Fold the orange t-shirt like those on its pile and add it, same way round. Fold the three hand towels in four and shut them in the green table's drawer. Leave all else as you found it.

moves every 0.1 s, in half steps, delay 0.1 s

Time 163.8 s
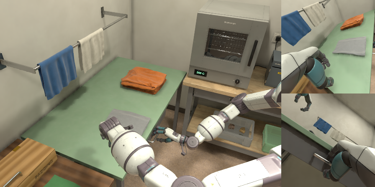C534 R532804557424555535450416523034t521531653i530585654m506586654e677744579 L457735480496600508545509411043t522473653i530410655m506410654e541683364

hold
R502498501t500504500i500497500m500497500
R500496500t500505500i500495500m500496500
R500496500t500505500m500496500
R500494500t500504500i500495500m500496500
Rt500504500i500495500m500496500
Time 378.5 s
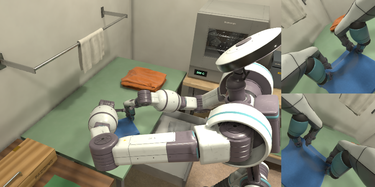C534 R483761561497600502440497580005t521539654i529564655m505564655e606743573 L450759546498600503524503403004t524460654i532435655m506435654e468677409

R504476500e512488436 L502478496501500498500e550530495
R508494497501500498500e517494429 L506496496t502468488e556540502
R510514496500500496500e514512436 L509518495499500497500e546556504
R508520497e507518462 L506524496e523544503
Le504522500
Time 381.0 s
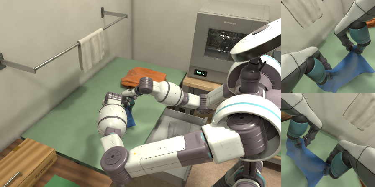C534 R480744565496600504420494560005t522539654i529564655m506564655e608735565 L452743540497600505552506415004t522460654i531436655m505435653e481688401

R485480515501468503500 L518482484501464503500e503508497
R486484512500468504500 L519488486501466503500e504508502
R490490509502474505500 L518494488501472503500
R498496506502480505500 L520502489500480504500
R513508495500484504500 L530512485502486505500
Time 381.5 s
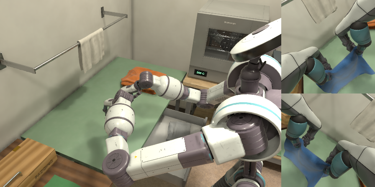C534 R476740568492600504407492536005t523539654i528565655m506563655e610730572 L457740536494600506576508435004t521460654i531436655m505435654e482691400

R531522487500488504500 L544524479502490505500m501508496
R545532480502492505500e565510506 L553534473502494505500
R551532476501494507500e570510504 L557534472502496505500
R551530478 L552534474501496503500
R547528481500498504500 L544530478501498503500e512520481
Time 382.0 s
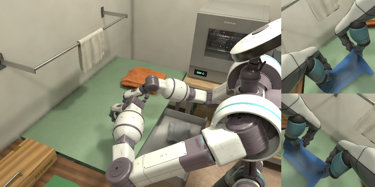C534 R484746564488599504405487527005t523539654i528565655m506563655e623732574 L468746531489599508580514442004t520459653i531436655m505434654e486699395

R540524482502500505500 L539524480503500503500e510514482
R538522483502500505500 L538524481501500503500
R535518484500500504500 L534522482501500503500
R531514487500500504500 L530516485502500505500
R527514488 L525516487
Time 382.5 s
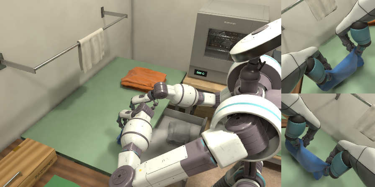C534 R494753560484599505405483526005t523539654i528565655m506563655e637735571 L478752526486599510581517443004t520459653i531436655m505434654e490704390

R522510490501498503500 L522512490
R512504497 L511506494500500500500
hold
R500500500
L498500499
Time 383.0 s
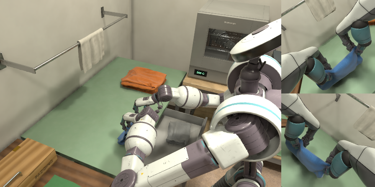C534 R499755557481598505405481526004t523539654i528565656m506564655e644735570 L483755524484598511580519444004t520459653i531436655m505434654e492707388

hold
R503498499 L501500498
R510502496501500503500 L509504493501500503500
R519508491 L518510488e505504489
R526514485501500503500 L527514483501500503500e508508486
R531516483500500504500 L529516482503500503500e512512483
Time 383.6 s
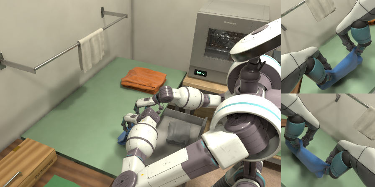C534 R501757556481598506405480526004t523539654i528565656m506564655e646736570 L485756523483598511580520444004t520459653i531436656m505434654e492708387

R536520481500500504500 L535522480503500503500e514518482
R537522479503500503500 L538524477e517520481
R540524478503500503500 L541524476500500504500e519520482
R542526477500500504500 L543530475502500505500e519520480
R547532476 L545532476
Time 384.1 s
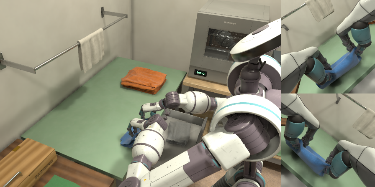C534 R510762551477597507406476525004t523539654i528565656m506564655e658737565 L495761517480597513579524444004t520459653i531435656m505434654e496712383

R550534475501500503500 L548536475
R550538475501500503500 L548538475501500503500
R550542475 L548542473e526524480
R547546476 L548546475e524522484
R546548478 L545548476e525524487
